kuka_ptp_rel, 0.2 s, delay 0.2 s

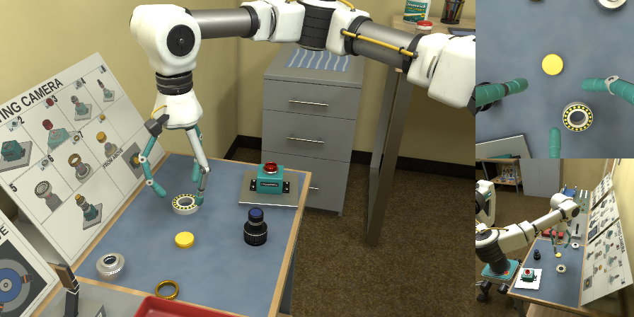R joints 103 39 -88 88 -86 96 -94, 581 -129 108, -1 1 -100, 81 -59 -1, 72, tips 0 -43 200, 36 21 200, -36 21 200. Torso joints 246. Base. Camera 319 485 582, 21 -82 -52, -97 -25 0

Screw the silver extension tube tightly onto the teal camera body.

PTP_REL {A1 -0.63, A2 -6.51, A3 -0.21, A4 -8.93, A5 -0.46, A6 -0.44, A7 -2.01}
GRIP(72.2)
